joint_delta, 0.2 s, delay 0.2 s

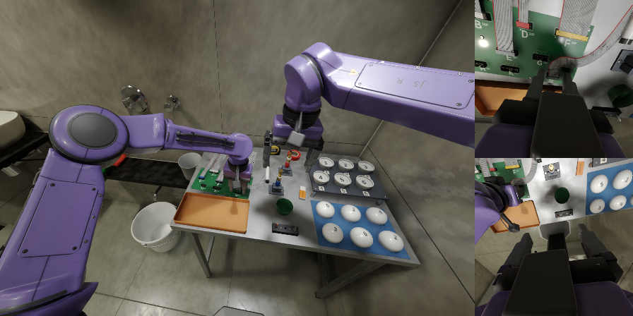R joints 137 24 69 92 96 111 -157, 455 -64 262, 0 0 -100, 0 -100 0, 94. L joints 124 12 43 87 -29 -70 64, 532 71 34, 0 0 -100, -9 -100 0, 39. Torso joints 635. Camera 133 13 558, 73 11 -67, 15 -99 0

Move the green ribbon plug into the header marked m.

R500501500501500500500500 L568524523525552432521500
